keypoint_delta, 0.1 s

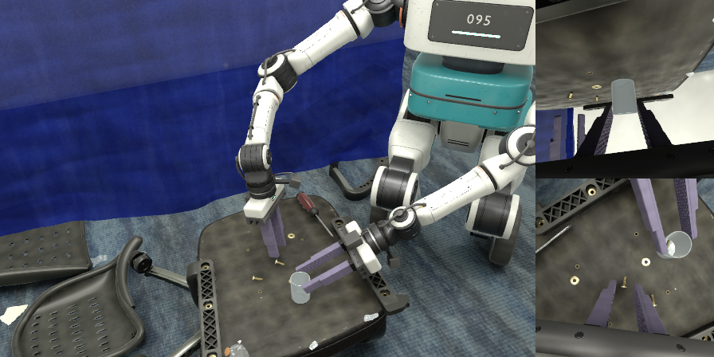R -15 862 900, 16 98 -8, -40 -1 -92, 32. L 48 862 793, -87 45 -19, 21 0 -98, 45. Camera 1220, -3 59 81, 100 4 0

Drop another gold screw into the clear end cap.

R500502499500500502500500502 L500500500499500504501500496
